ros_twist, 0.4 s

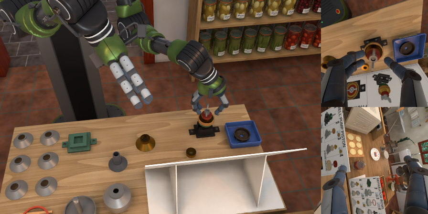R 792 159 484, 75 34 -57, 65 -21 73, 126, tips 0 -75 146, 12 74 147, -12 74 147. L 579 431 121, 0 0 -100, 50 87 0, 44, tips 0 31 146, 12 -30 147, -12 -30 147. Camera 1242 58 968, -64 19 -74, 30 95 -1

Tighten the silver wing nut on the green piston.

right_twist: {linear: {x: 0.000, y: 0.000, z: 0.000}, angular: {x: 0.00, y: 0.00, z: 0.00}}
right_gripper: {position: 0.126}
right_thumb: {thumb_x: 0.000, thumb_y: 0.000, thumb_z: 0.000}
right_index: {index_x: 0.000, index_y: 0.000, index_z: 0.000}
right_middle: {middle_x: 0.000, middle_y: 0.000, middle_z: 0.000}
left_twist: {linear: {x: 0.010, y: -0.059, z: 0.008}, angular: {x: 0.00, y: 0.00, z: 0.00}}
left_gripper: {position: 0.044}
left_thumb: {thumb_x: 0.000, thumb_y: 0.000, thumb_z: 0.000}
left_index: {index_x: 0.000, index_y: 0.000, index_z: 0.000}
left_middle: {middle_x: 0.000, middle_y: 0.000, middle_z: 0.000}
